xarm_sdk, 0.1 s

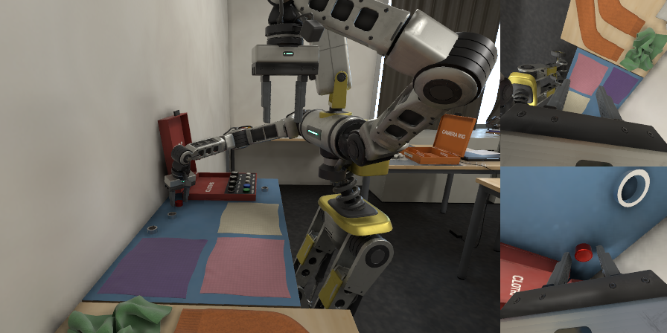R 575 -220 21, 14 -22 -97, 84 55 0, 48. L 314 337 412, 0 0 -100, 100 -2 0, 50. Base. Camera 461 841 466, -16 -95 -28, -99 17 0
right.set_servo_cartesian([574.6, -220.1, 20.9, -179.7, 15.1, 123.2])
right.set_gripper_position(370)
left.set_servo_cartesian([314.3, 336.7, 411.8, -180.0, 0.1, 88.6])
left.set_gripper_position(383)
base.move(0.0, 0.0, 0.0)

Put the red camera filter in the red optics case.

right.set_servo_cartesian([574.7, -220.1, 21.1, -179.7, 15.1, 123.2])
right.set_gripper_position(324)
left.set_servo_cartesian([314.4, 336.6, 411.5, -180.0, 0.1, 88.6])
base.move(-0.2, 0.0, 0.0)
